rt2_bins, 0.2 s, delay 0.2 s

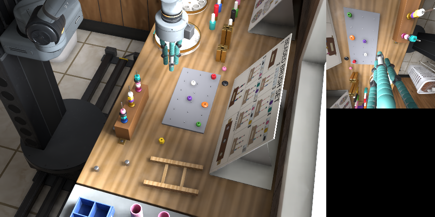R 567 -29 153, -1 0 -100, -66 -75 1, 25. Base. Camera 838 -956 1122, -19 59 -78, 96 29 -2

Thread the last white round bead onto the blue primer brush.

0 146 142 103 128 127 147 205 128 128 128
